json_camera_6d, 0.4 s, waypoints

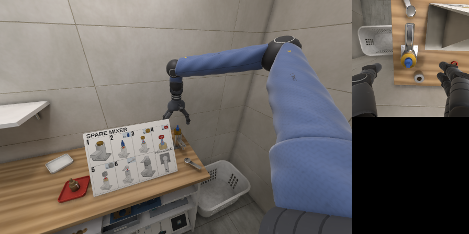R 3 46 842, 0 88 48, -95 15 -27, 144, tips 0 -85 177, 15 82 179, -15 82 179. Base. Camera 615, 0 -88 -48
{"arm": {"position": [0.003, 0.046, 0.842], "rotation": [0.307, 0.461, -0.833, -0.952, 0.147, -0.270], "gripper": 0.144, "thumb": [0.000, -0.085, 0.177], "index": [0.015, 0.082, 0.179], "middle": [-0.015, 0.082, 0.179]}, "base": [0.000, 0.000, 0.000]}

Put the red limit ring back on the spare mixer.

{"arm": {"position": [-0.045, 0.064, 0.874], "rotation": [0.873, 0.239, -0.425, -0.488, 0.428, -0.761], "gripper": 0.117, "thumb": [0.000, -0.072, 0.177], "index": [0.015, 0.066, 0.178], "middle": [-0.015, 0.064, 0.178]}, "base": [0.000, 0.000, -0.001]}
